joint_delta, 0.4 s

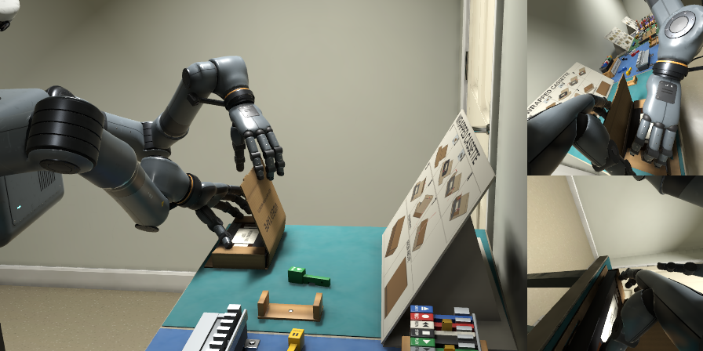R joints 99 47 -114 123 4 -37 57, 498 94 36, 67 1 -75, 7 99 8, 96, tips 13 -29 111, 31 125 111, 6 122 114, -20 124 110. L joints 30 55 -8 126 80 -83 -2, 521 161 144, 6 -8 -99, -56 82 -10, 96, tips 17 12 122, 30 -113 120, 6 -107 125, -18 -106 121. Torso joints 565. Camera 755 -1203 560, -15 94 -30, 99 14 -5

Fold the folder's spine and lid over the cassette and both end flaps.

R497495494493500506495500t503503502i500494503m500500500r500500500 L436424575375687513160500t500500500i499516506m500501500r500501500
